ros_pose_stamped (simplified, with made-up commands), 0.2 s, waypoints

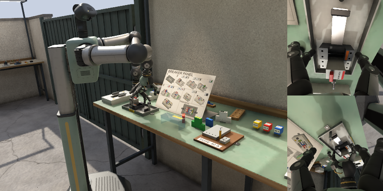R 421 -106 151, -2 31 -95, -100 -3 1, 104, tips 0 -62 145, 23 102 129, 0 60 147, -23 102 129. L 380 35 44, 1 1 -100, -86 -52 -1, 108, tips 0 65 145, 23 -93 137, 0 -61 146, -23 -93 137. Base. Camera 192 -1577 603, 14 95 -29, 98 -16 -6
right_pose: {position: {x: 0.4211, y: -0.1063, z: 0.1509}, orientation: {x: -0.706, y: 0.690, z: 0.118, w: 0.107}}
right_gripper: {position: 0.1042}
right_thumb: {thumb_x: 0.0000, thumb_y: -0.0615, thumb_z: 0.1447}
right_index: {index_x: 0.0230, index_y: 0.1021, index_z: 0.1295}
right_middle: {middle_x: 0.0000, middle_y: 0.0604, middle_z: 0.1470}
right_ring: {ring_x: -0.0230, ring_y: 0.1025, ring_z: 0.1289}
left_pose: {position: {x: 0.3800, y: 0.0353, z: 0.0442}, orientation: {x: -0.870, y: 0.492, z: -0.001, w: 0.004}}
left_gripper: {position: 0.1083}
left_thumb: {thumb_x: 0.0000, thumb_y: 0.0654, thumb_z: 0.1451}
left_index: {index_x: 0.0230, index_y: -0.0925, index_z: 0.1372}
left_middle: {middle_x: 0.0000, middle_y: -0.0606, middle_z: 0.1463}
left_ring: {ring_x: -0.0230, ring_y: -0.0925, ring_z: 0.1372}
base: {forward: 0.0000, left: 0.0000, turn_left: 0.000}

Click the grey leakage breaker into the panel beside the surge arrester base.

right_pose: {position: {x: 0.4211, y: -0.1062, z: 0.1509}, orientation: {x: -0.707, y: 0.690, z: 0.117, w: 0.107}}
right_gripper: {position: 0.1043}
right_thumb: {thumb_x: 0.0000, thumb_y: -0.0616, thumb_z: 0.1446}
right_index: {index_x: 0.0230, index_y: 0.1020, index_z: 0.1297}
right_middle: {middle_x: 0.0000, middle_y: 0.0603, middle_z: 0.1470}
right_ring: {ring_x: -0.0230, ring_y: 0.1026, ring_z: 0.1288}
left_pose: {position: {x: 0.3798, y: 0.0352, z: 0.0645}, orientation: {x: -0.870, y: 0.492, z: -0.001, w: 0.004}}
left_gripper: {position: 0.1062}
left_thumb: {thumb_x: 0.0000, thumb_y: 0.0629, thumb_z: 0.1451}
left_index: {index_x: 0.0230, index_y: -0.1020, index_z: 0.1297}
left_middle: {middle_x: 0.0000, middle_y: -0.0607, middle_z: 0.1463}
left_ring: {ring_x: -0.0230, ring_y: -0.1020, ring_z: 0.1297}
base: {forward: 0.0000, left: -0.0002, turn_left: 0.000}
